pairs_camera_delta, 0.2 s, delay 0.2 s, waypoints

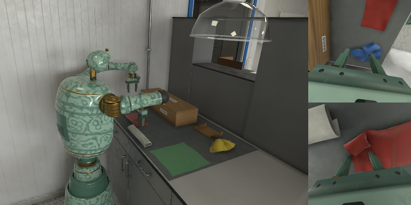R -103 158 1676, -7 93 36, -48 -35 81, 53. L -191 -103 1887, -5 93 35, -87 13 -47, 60. Base. Camera 1644, 5 -94 -34

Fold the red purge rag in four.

R: position x=+0 y=+3 z=+0 rotation rx=-0.2 ry=+0.0 rz=+0.0 grip=-6 | L: position x=+0 y=+1 z=+0 | base forward=+0 left=+0 turn_left=+0.0
